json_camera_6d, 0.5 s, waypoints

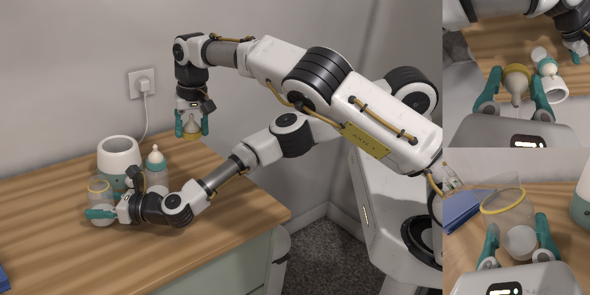R -283 131 915, -97 -3 26, 24 -50 83, 60. L -69 -41 928, -4 85 52, -98 8 -21, 45. Camera 1531, 4 -85 -53
{"right": {"position": [-0.283, 0.131, 0.915], "rotation": [-0.106, -0.865, -0.490, 0.239, -0.501, 0.832], "gripper": 0.060}, "left": {"position": [-0.069, -0.041, 0.928], "rotation": [0.218, 0.520, -0.826, -0.975, 0.082, -0.206], "gripper": 0.045}}

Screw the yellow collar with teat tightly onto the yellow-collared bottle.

{"right": {"position": [-0.192, 0.146, 0.884], "rotation": [-0.108, -0.865, -0.490, 0.239, -0.501, 0.832], "gripper": 0.050}, "left": {"position": [-0.104, -0.017, 0.890], "rotation": [0.218, 0.519, -0.826, -0.975, 0.081, -0.207], "gripper": 0.036}}
